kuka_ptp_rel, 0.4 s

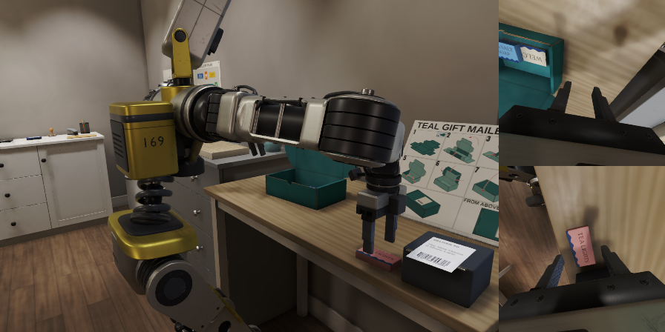R joints 77 91 -92 123 -98 77 -61, 311 -383 49, 0 0 -100, 100 8 0, 70. L joints 111 66 -113 119 -92 69 -121, 428 254 140, 25 -11 -96, -8 99 -13, 40. Torso joints 358. Base. Camera -278 -805 386, 52 83 -23, 84 -54 -4

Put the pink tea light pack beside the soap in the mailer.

R: PTP_REL {A1 -3.57, A2 -2.01, A3 -2.43, A4 -1.84, A5 -3.40, A6 -5.04, A7 1.61}
